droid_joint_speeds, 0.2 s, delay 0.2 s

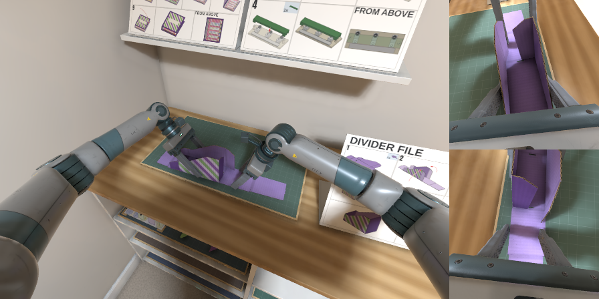R joints 60 19 -70 90 -114 72 -12, 640 53 31, 11 43 -90, 97 -24 0, 70. L joints 56 34 -55 64 -79 84 -84, 676 196 32, -15 -65 -74, -97 23 0, 87. Torso joints 769. Base. Head 10 43. Camera 138 16 649, 71 13 -69, 18 -98 0

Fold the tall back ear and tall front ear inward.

[-0.15, 0.00, 0.10, -0.04, 0.05, -0.32, -0.19, 0.17, 0.00, 0.00, 0.00, 0.00, 0.00, 0.00, 0.00, 0.34, 0.000, 0.000, 0.000, 0.00, 0.00, 0.00]
